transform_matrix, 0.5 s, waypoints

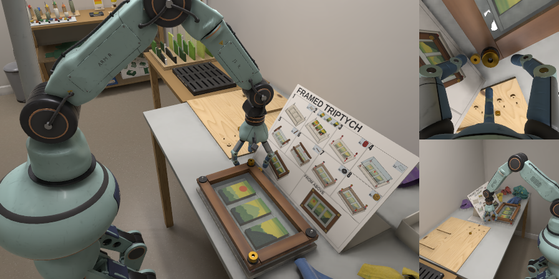R 503 -87 849, 0 0 -100, -49 87 0, 88, tips 0 -52 146, 45 26 147, -45 26 146. Base. Camera 63 -712 1478, 34 73 -59, 91 -42 -1
matrix: -0.870 -0.493 0.002 0.503 -0.493 0.870 -0.001 -0.087 -0.001 -0.002 -1.000 0.849; gripper: 0.088; thumb: 0.000 -0.052 0.146; index: 0.045 0.026 0.147; middle: -0.045 0.026 0.146
base: 0.000 0.000 0.000

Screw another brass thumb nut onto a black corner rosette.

matrix: -0.870 -0.493 0.002 0.503 -0.493 0.870 -0.001 -0.088 -0.001 -0.002 -1.000 0.815; index: 0.045 0.025 0.147; middle: -0.046 0.026 0.146
